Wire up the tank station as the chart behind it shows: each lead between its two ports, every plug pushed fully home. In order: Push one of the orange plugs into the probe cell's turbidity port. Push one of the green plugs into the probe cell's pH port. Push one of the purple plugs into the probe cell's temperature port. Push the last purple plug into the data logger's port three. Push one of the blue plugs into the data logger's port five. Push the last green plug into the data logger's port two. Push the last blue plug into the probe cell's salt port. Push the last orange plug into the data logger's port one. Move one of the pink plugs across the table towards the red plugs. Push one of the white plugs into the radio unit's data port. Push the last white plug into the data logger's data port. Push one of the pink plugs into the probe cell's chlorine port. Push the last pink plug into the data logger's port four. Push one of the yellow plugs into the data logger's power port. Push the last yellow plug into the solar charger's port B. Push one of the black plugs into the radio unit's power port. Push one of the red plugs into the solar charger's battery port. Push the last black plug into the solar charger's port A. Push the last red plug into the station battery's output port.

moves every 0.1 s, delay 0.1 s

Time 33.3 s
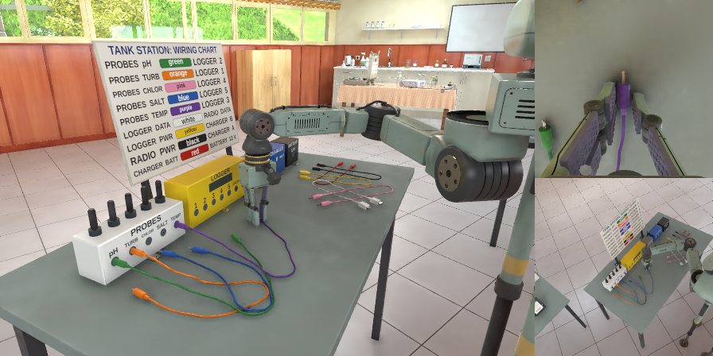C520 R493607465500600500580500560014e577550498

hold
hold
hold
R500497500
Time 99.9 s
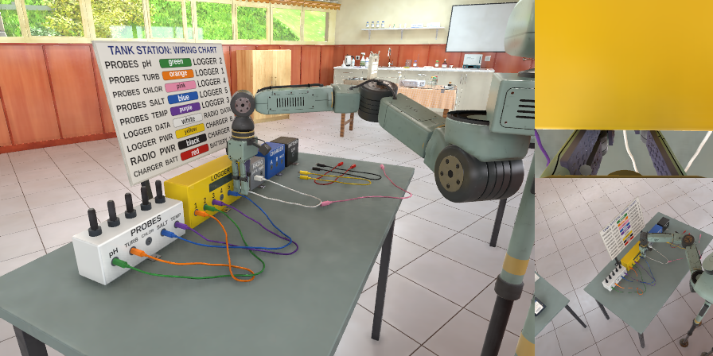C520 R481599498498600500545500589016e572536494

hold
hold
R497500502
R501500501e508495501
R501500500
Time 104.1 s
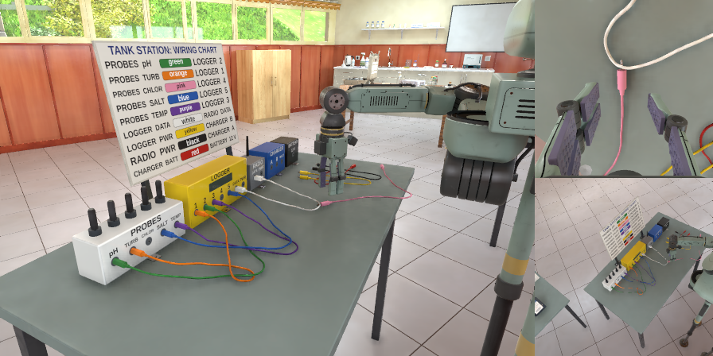C520 R544596494500600500456500590054e634537491

R499517499
R500519500
R500519500
R500514500
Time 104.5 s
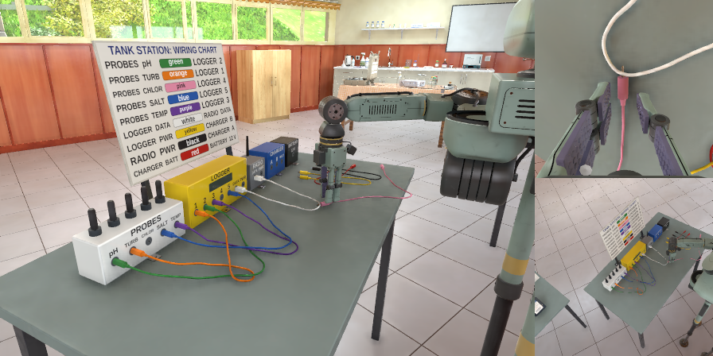C520 R543604493500600500456500590030e634541492

R500508500e501501500
R500503500
hold
hold
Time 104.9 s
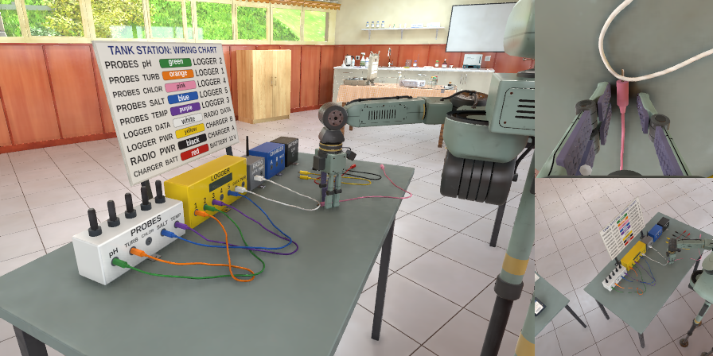C520 R543607493500600500456500590030e634542492

R500500500500500500470
hold
hold
hold
hold
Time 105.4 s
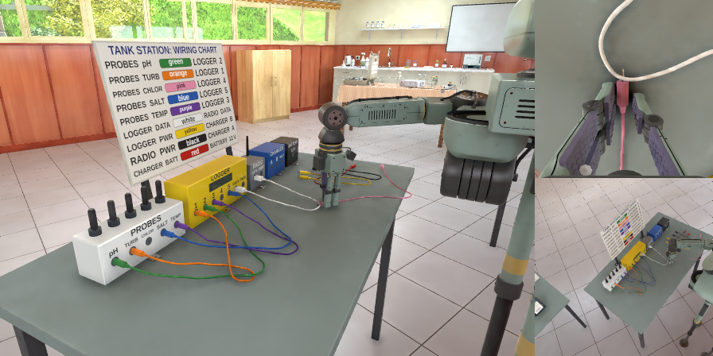C520 R543607493500600500456500590016e634542492

hold
hold
hold
R502497500
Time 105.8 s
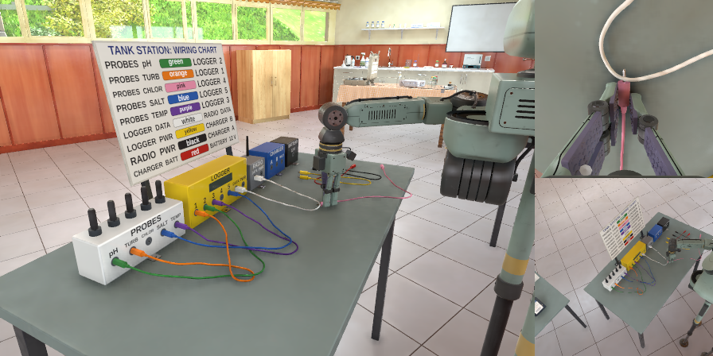C520 R543607493500600500456500590012e634542492

R504493502
R509484504
R514474507
R517468507e516486489
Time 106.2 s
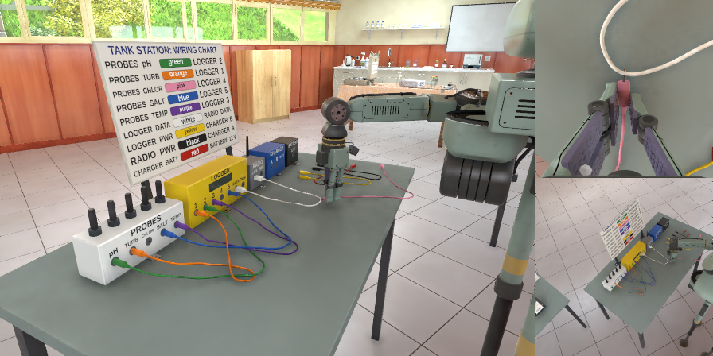C520 R546602495500600500456500590011e636541491

R516468504500501500500e515483488
R510474493500503500500
R500484477499505500500
R491492462500507500500
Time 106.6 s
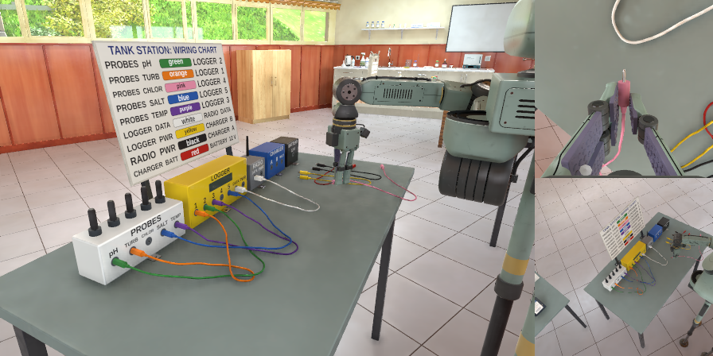C520 R552589493499600500459499591011e642535487

R485497449500509499500e485483503
R482499441499510500500e477479504
R481500440499511500500e471489510
R478500443499511500500e461498516
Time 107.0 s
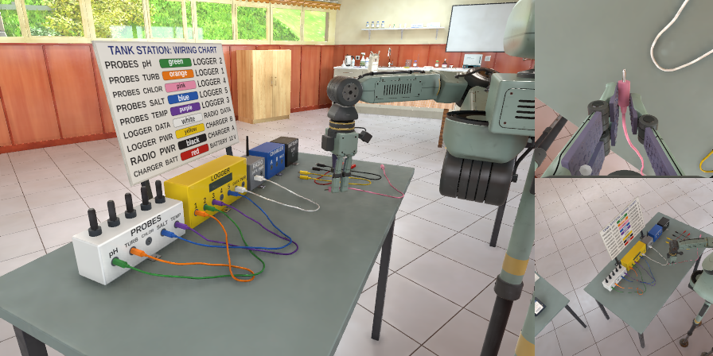C520 R545588471500600501471499596011e636528487

R473501444499511500500e449501519
R468500449499510500500e440500517
R463500452499510501500e432501513
R459500453499511501500e426501507
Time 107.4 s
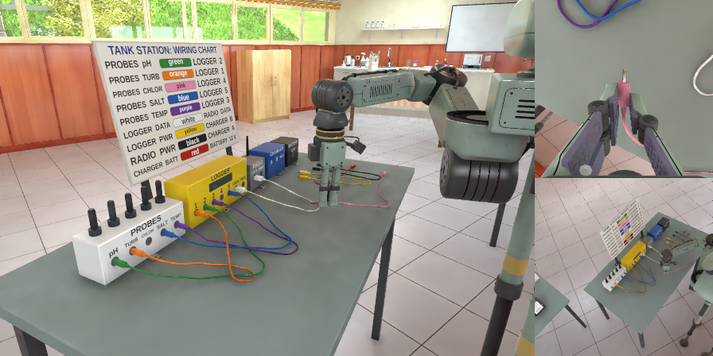C520 R534588448500600501487499599011e614527494

R457500453499511501500e424503500
R457500454499511501500e426505493
R457500453499511501500e428502486
R457500456500510501500e431507482
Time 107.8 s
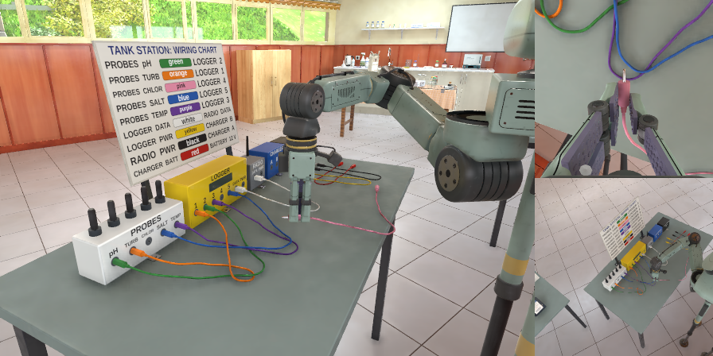C520 R515588427500600500504500600011e581527494

R456500458500510501500e436506477
R454500466499511501500e448501474
R449500478500511501500e457498473
R445500491500511501500e465500476
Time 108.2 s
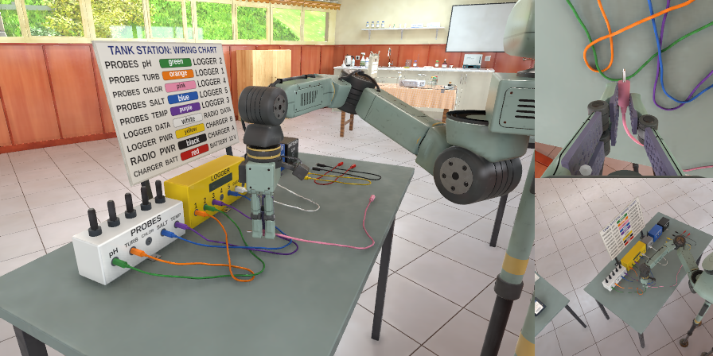C520 R496588410501600500520500598011e554528483

R440500502500511501500e470503478
R439500509500511501500e472505478
R438500511500510501500e472506476
R442503511500509502500e473508476
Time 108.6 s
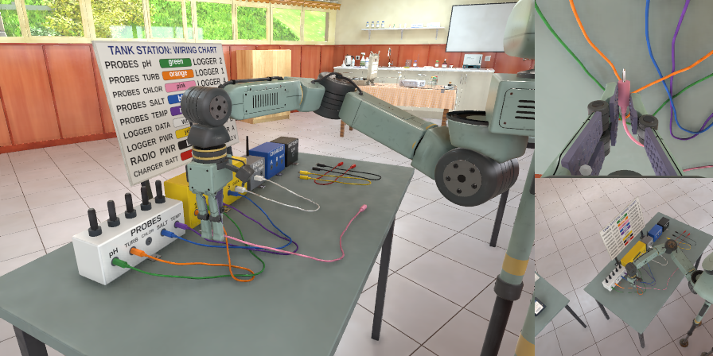C520 R471588411501600500535500594011e539529472

R447508511500508502500e475511477
R457515512501506502500e480514482
R469521511501503501500e487514488
R480521510500502501500e491512493
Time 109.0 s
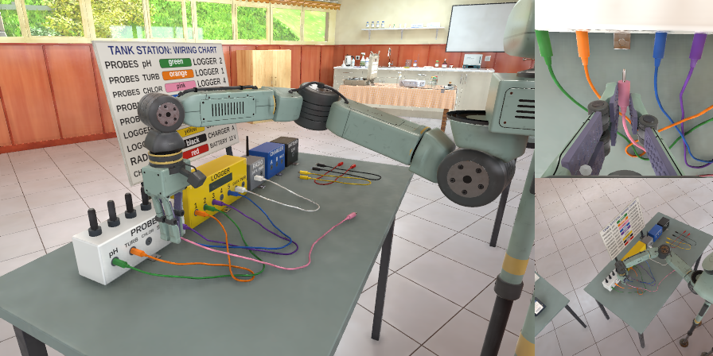C520 R450592414501600500545500589011e528534462

R488517508
R494509505
hold
R500501501
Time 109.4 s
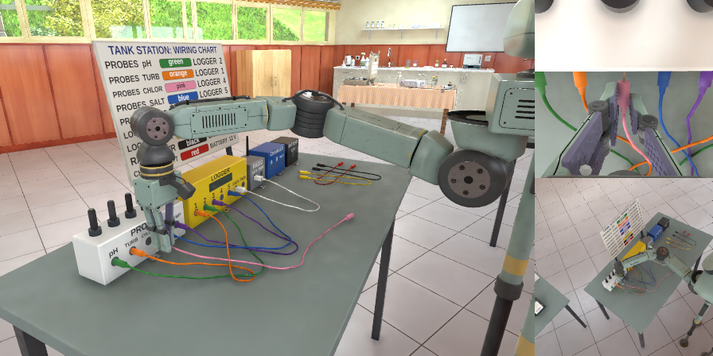C520 R446598416500600499546500589011e525538460

hold
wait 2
R498500501500499500500
R495501501
R494501501
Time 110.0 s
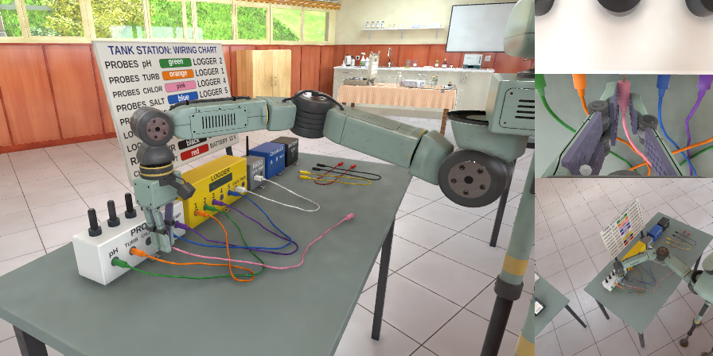C520 R445598417500600500545500589011e525538460

R494500503
R493500504
R491500505
R488500507501500501500
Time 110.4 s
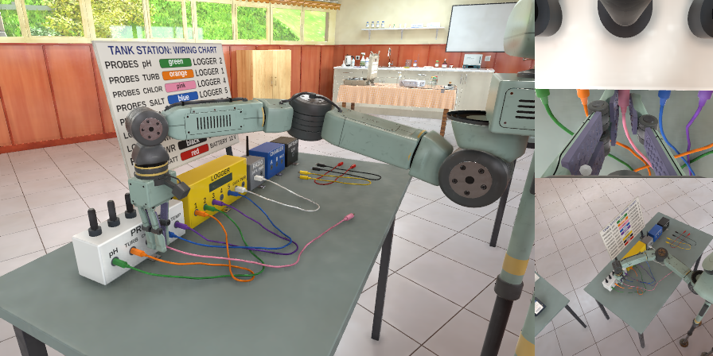C520 R443598417501600499545500589011e524540458

R488500508
R490500507
hold
hold
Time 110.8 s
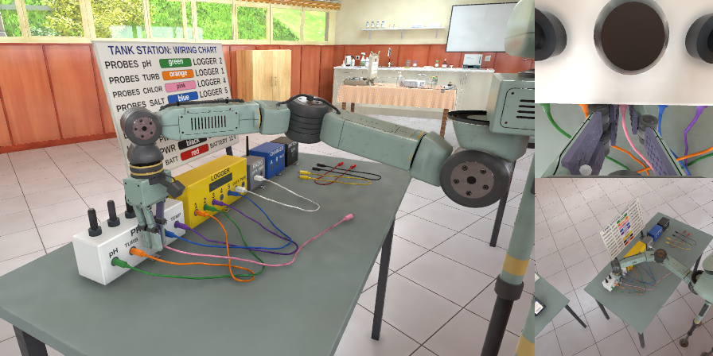C520 R440598418502600499544500590011e522541455

R497500503
R501500501
hold
R501499501
hold
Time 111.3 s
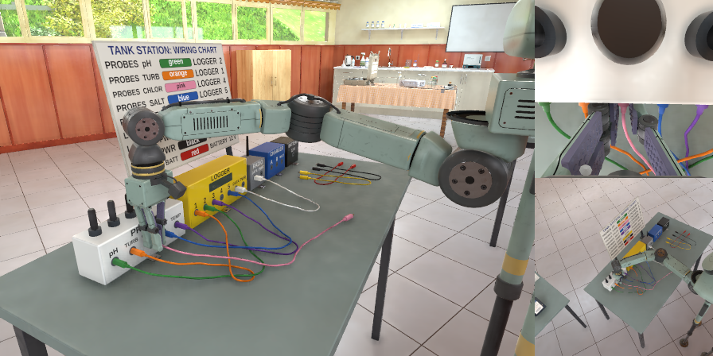C520 R441598418500600500544500590011e523540457

hold
R501499501500501500513
hold
hold
R500500500
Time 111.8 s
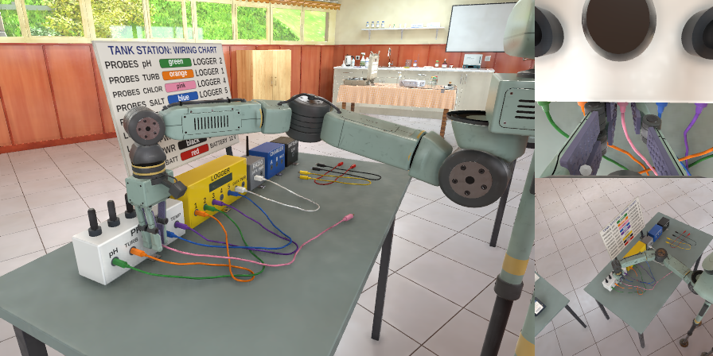C520 R441598419500600500545501589020e523540457

hold
hold
R501497499
R504492498e501492500
R510486498501501500500e507487505
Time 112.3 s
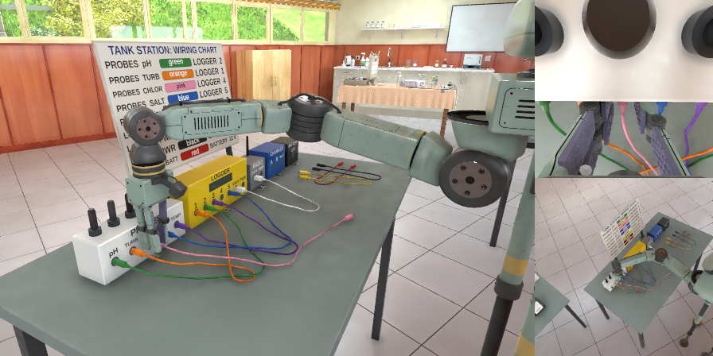C520 R441598418500600500545500589025e523540457

R518479498500503500500e511484510
R528480503500509500531
R539487512500516500500
R547494520500522500500
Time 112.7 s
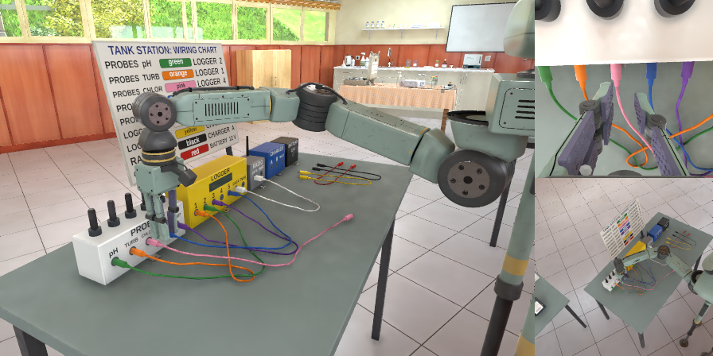C520 R449591418499600500551500586025e528534462

R553498524499526499500e544486538
R556500526499528499500e548489537
R559500528499530499500e550501537
R557500528499529499500
